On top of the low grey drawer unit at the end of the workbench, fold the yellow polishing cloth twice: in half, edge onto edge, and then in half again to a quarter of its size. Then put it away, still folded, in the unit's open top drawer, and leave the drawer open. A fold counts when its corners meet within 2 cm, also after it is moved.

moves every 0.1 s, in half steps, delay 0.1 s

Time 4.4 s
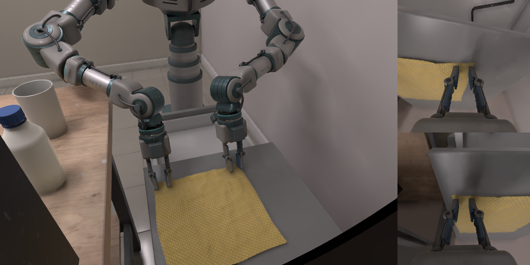C538 R472631365510595470596500529016e400554417 L520630379512595471592500539015e566567456

R509504504500500500493 L494506499500500500493
R509502504 L494506499
R507502504502500502495 L494506499500500500495
R505504503
R501500504 L500502502
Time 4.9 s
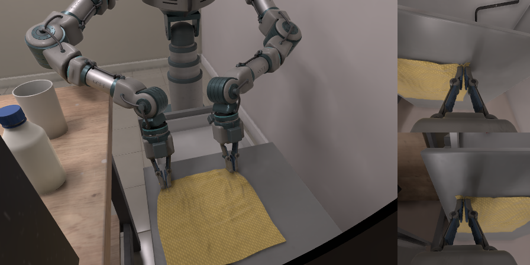C538 R475631366509595470596500530002e402554416 L518631378512595471592500539002e563567455

R500482508 L501484506
R499460512e491478496 L499462512
R502430521498500500500e485466495 L502430521
R503412531e482464496 L501412531
R506406540500502500500e482464498 L506406540500504498500
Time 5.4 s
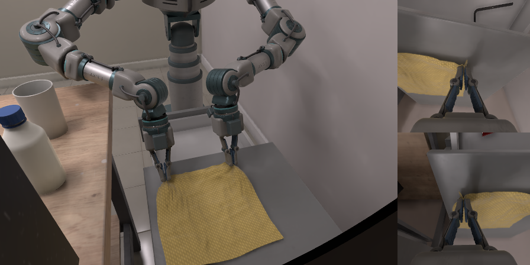C538 R475624368509595470596500529002e399550416 L518623380512595471592501539002e567565455

R508408547500502500500e486466497 L509408545500508498500
R511410552498502500500e491468496 L510410549500510500500
R514412556498504500500e497470495 L513414554498510500500
R515418563498504500500e501472494 L512416558498510498500
R514422568498504500500e506474493 L511422564500512498500
